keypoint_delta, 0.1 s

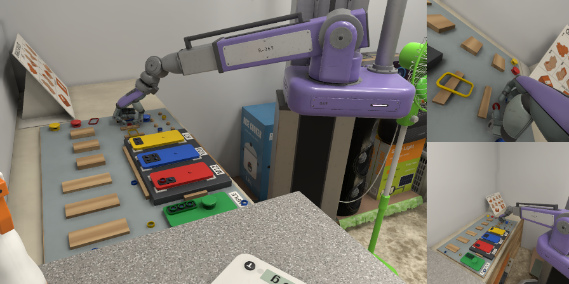R -297 515 1147, 0 100 0, -99 0 -16, 5, tips 18 30 104, 18 65 105, 6 36 87, -9 31 79, -18 32 70. Base. Camera 526, 0 45 89, 100 0 0

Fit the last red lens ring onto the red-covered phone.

R500500500495500499505500501t500505500i500496500m500500499r500499499l501500500 B500500500
